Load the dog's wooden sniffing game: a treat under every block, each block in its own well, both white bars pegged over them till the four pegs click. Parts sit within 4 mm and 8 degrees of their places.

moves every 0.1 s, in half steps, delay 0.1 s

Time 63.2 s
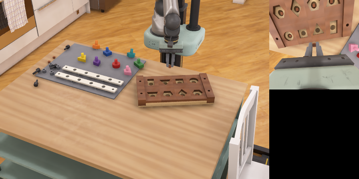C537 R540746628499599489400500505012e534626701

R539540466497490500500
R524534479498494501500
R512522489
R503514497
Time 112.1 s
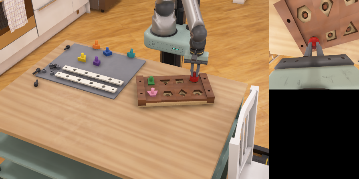C537 R569754621500600500402500520014e546635686

R500510500
R498510501
R500512500
R500512500
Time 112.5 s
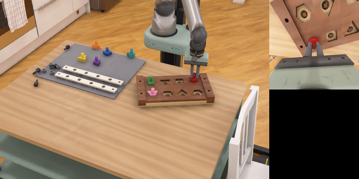C537 R569756622499600500402499520014e547636684

R500510500
R500508500
R500506500
hold
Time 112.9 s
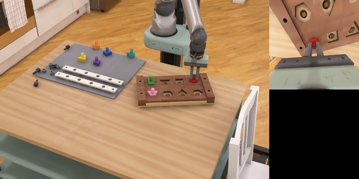C537 R569758621500600500402500520014e547637683

hold
R500502500500500500511
hold
hold
hold
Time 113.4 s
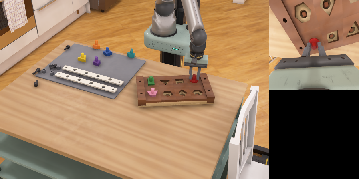C537 R569758621500600500402500520025e547637683

hold
R500496500
R500490500
R500482500
R500474500
R498466501
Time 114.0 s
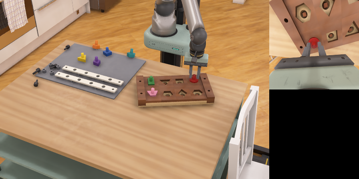C537 R569756621500600500402500520025e547636684

R494462502
R481464509
R464468516500500500503
R443474526
